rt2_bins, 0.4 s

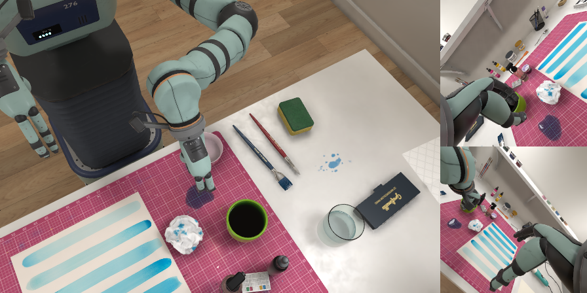R 527 -114 1091, 0 0 -100, 100 0 0, 81, tips 13 -10 103, 18 89 104, 3 90 105. L 667 86 921, -1 0 -100, -100 0 1, 26, tips 13 -21 104, 18 -59 105, 4 -60 105. Camera 899 -40 1579, -36 28 -89, 52 85 5

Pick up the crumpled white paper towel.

0 128 128 128 128 128 128 0 128 128 128 128 128 128 128 128 128 162 90 77 128 128 128 159 128 128 128 128 128 128 128 128 128
